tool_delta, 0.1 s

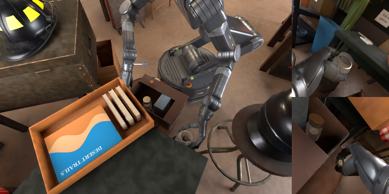R -161 798 532, 0 100 -2, -37 -2 -93, 18, tips 15 27 124, 24 60 126, 6 60 125, -10 41 58, -22 41 53. L 137 743 196, -89 35 -30, -32 0 95, 64, tips 14 -8 125, 21 -87 126, 4 -88 125, -13 -88 122, -28 -84 109. Camera 1226, -6 86 50, 100 7 0

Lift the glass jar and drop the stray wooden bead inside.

R503496463498501503485t500508499i499496499m500498499r500500500l501499500 L533538454491500503485t502479498i500512500m500505499r500502500
